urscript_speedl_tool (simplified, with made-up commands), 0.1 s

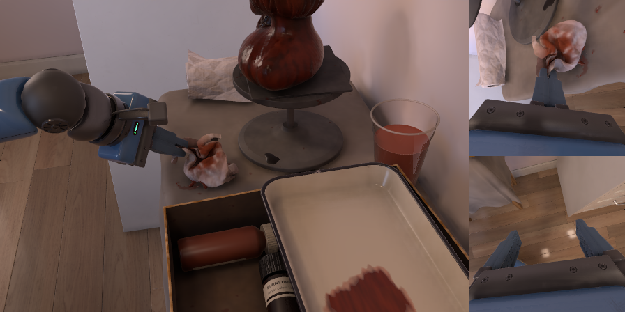R -328 394 92, 49 87 -4, 8 -10 -99, 94. L -114 496 713, 55 68 49, -25 69 -68, 3. Camera 540, -3 59 81, 100 5 0

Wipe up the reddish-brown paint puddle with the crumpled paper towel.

right: speedl(in_tool([0.000, 0.000, 0.000, 0.00, 0.00, 0.00]), a=5)
right: rq_move(0)
left: speedl(in_tool([-0.009, 0.009, -0.004, 0.00, 0.00, 0.00]), a=5)
left: rq_move(239)
